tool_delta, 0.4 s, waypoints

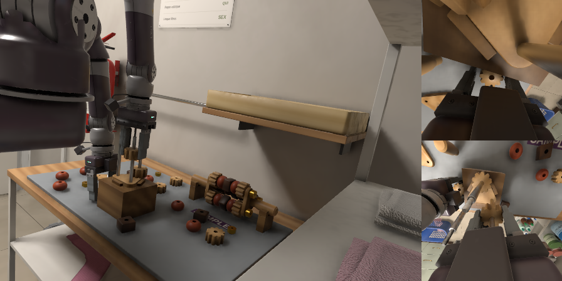R -186 208 759, 0 100 0, 94 0 -35, 46. L -286 375 836, 12 99 -7, -49 0 -87, 65. Base. Camera 405, 3 19 98, 99 -14 0

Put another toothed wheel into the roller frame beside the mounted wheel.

R500500500500500500514 L500500500500500500478 B500500500
